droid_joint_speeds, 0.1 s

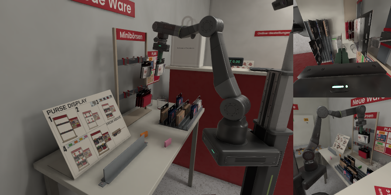R joints 45 31 47 2 94 -105, 420 -446 429, 12 -7 -99, 86 -49 14, 1. Torso joints 524. Base. Camera 534 813 524, -2 -96 -29, -100 2 1

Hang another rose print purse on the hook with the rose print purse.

[-0.32, 0.14, -0.21, -0.03, -0.02, 0.33, 1.00, 0.000, 0.000, 0.000, 0.00]
